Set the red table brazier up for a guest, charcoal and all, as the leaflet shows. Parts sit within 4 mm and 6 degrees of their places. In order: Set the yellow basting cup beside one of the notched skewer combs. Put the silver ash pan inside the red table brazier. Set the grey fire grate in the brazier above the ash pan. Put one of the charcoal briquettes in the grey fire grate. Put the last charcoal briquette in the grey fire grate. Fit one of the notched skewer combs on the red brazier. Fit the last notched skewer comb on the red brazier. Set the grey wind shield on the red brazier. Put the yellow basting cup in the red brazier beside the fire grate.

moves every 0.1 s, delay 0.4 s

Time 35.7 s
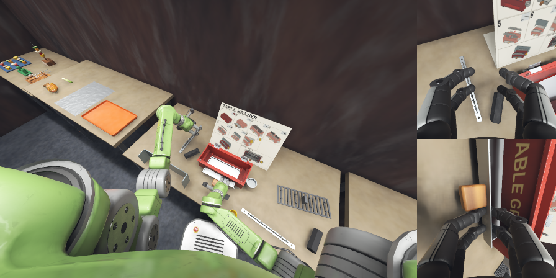C555 R522701313532575558538434564001t518492647i518509648m482510648r482492646e558642226 L480666388545582536562500422043t519530646i518471647m482471647r482529647e452623289

Rt500495500i500506499m500506499r500494500
Rt500493500i500509498m500507499r500492501
Ri500506499m500505499r500494501
Rm500502500r500498501
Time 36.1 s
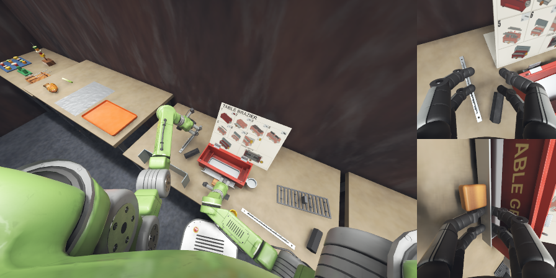C555 R522701313532575558538434564006t518489646i518511648m482512648r482490646e559642226 L480666388545582536562500422043t519530646i518471647m482471647r482529647e452623289

Ri500499500
R501495499i500499500
R500491498t500502501i500497500m500497500r500502500
R498490496502500498500t500502500i500496499m500496499r500504499
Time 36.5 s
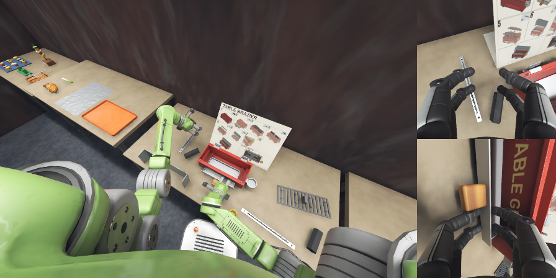C555 R522701313532575558538434564020t518482646i518518647m482518647r482482647e559642226 L480666388545582536562500422043t519530646i518471647m482471647r482529647e452623289

R496493493505501496500t500503499i500494498m500494498r500506498
R493498489508501494500t500502499i500498499m500498499r500502499
R491504487509501494500t500501501i500501501m500501501r500499501
R494510490507501496500t500500501
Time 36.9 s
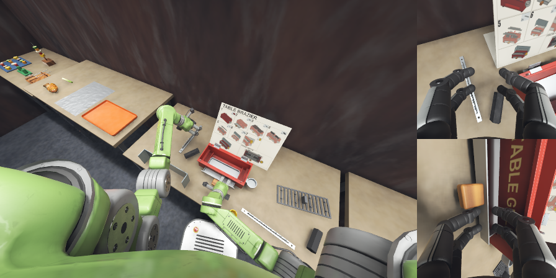C555 R521698312532574559538433564016t518484647i518516647m482516647r482484647e559642226 L480666388545582536562500422043t519530646i518471647m482471647r482529647e452623289

R498514496m500501501
R501512502
R504508505500500500500
R506503508
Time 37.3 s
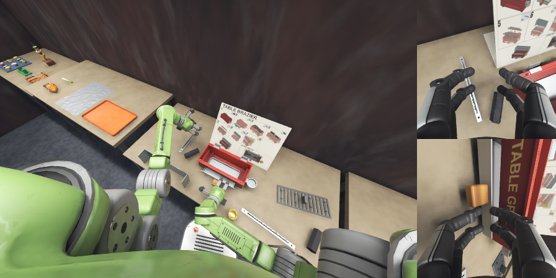C555 R519699309539564566533423555013t518485647i518515646m482515647r482486647e559643228 L480666388545582536562500422043t519530646i518471647m482471647r482529647e452623289

R507501510
R507500510
R505499508
R504499506
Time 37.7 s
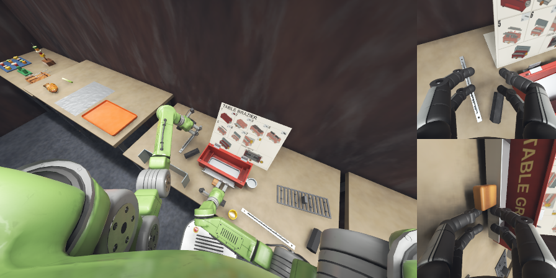C555 R520703311539564566533423555013t518485647i518514646m482515647r482485647e558643229 L480666388545582536562500422043t519530646i518471647m482471647r482529647e452623289

R503499504i500502501
R502499502
Ri500503501
Rm500501500
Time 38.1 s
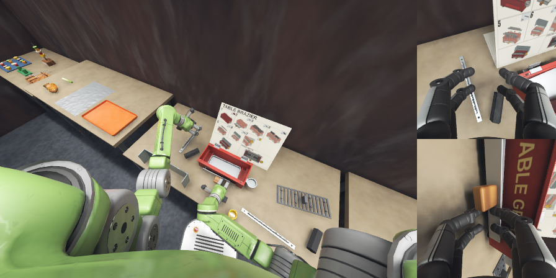C555 R522703314539564566533423555013t518485647i518514646m482515647r482485647e557644228 L480666388545582536562500422043t519530646i518471647m482471647r482529647e452623289

hold
hold
R498497496
R496492492t500498500i500505500m500503500r500498500
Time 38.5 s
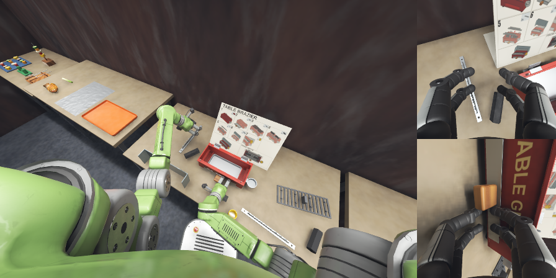C555 R523703315539564566533423555013t518485647i518514647m482514647r482485647e557644228 L480666388545582536562500422043t519530646i518471647m482471647r482529647e452623289

R495483489t500494500i500506500m500506500r500494500
R495474488t500495500i500504500m500505500
R496463490499500501500i500502500
R498454493498500501500
R500448496498500501500
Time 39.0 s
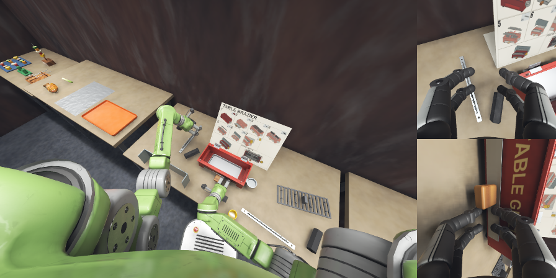C555 R522701314539564566533423555016t518485647i518517647m482515647r482485647e558643228 L480666388545582536562499422043t519530646i518471647m482471647r482529647e452623289

R500445498498501501500
R501445499498501501500
R503448500497501501500e492497504
R510459506497503503500
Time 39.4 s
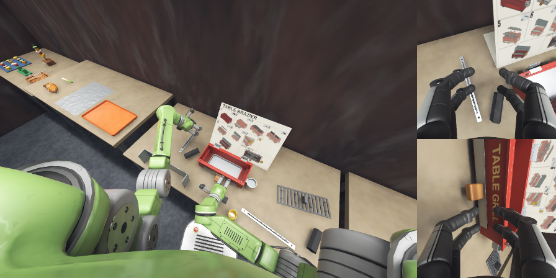C555 R520684310538566565534425556025t518480647i518520647m482520647r482479647e561640227 L480666388545582536562499422043t519530646i518471647m482471647r482529647e452623289

R517473514497506504500
R528491522497509506500
R536505527497511508500
R543512527498513509500
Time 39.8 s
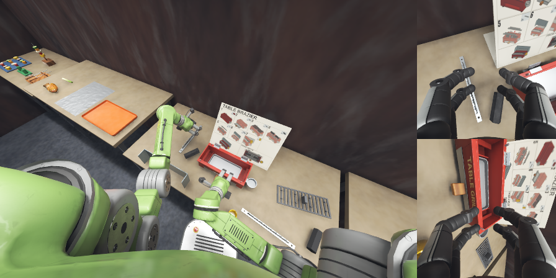C555 R521662310536569563536428559025t518480647i518520647m482520647r482479647e558638227 L480665388545582536562499422043t519530646i518471647m482471647r482529647e452623289

R547514525498513510500
R549515521499512510500
R551515517499512509500
R552515512500512509500
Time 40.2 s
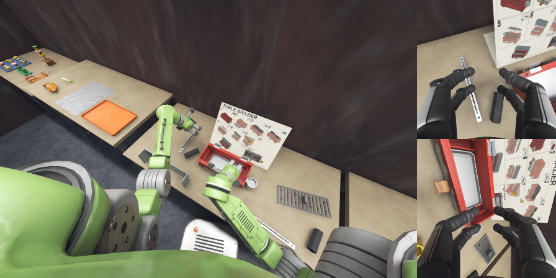C555 R533660319537576554551435556025t518480647i518520647m482520647r482479647e554638227 L480665388545582536562500422043t519530646i518471647m482471647r482529647e452623289

R553515508500512509500
R554514503501512509500
R554514499501511509500
R554515494502511509500
